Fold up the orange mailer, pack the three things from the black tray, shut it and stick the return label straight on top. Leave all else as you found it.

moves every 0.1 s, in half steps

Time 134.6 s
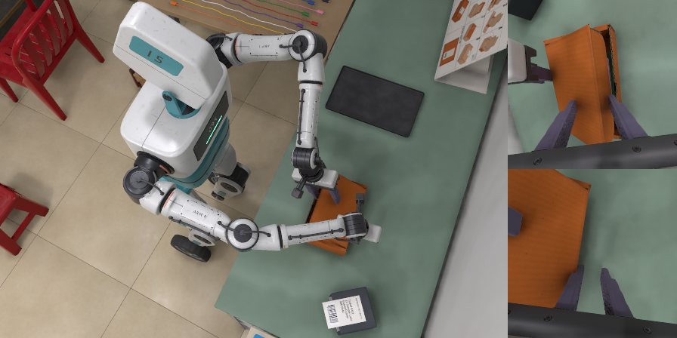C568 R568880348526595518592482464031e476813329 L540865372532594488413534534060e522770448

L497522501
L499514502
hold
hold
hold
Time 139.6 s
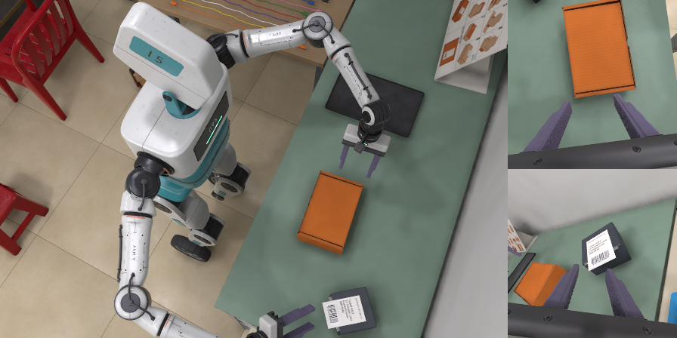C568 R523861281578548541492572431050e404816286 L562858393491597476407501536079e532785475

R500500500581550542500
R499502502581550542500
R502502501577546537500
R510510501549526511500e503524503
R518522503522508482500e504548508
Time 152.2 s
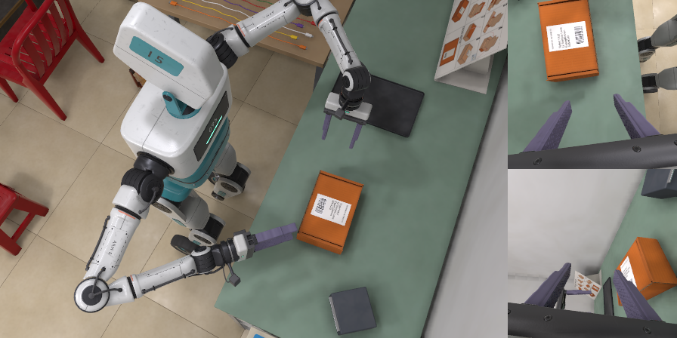C568 R511836338594510532489599499080e379810290 L549847414491597476407500536080e525779499

done
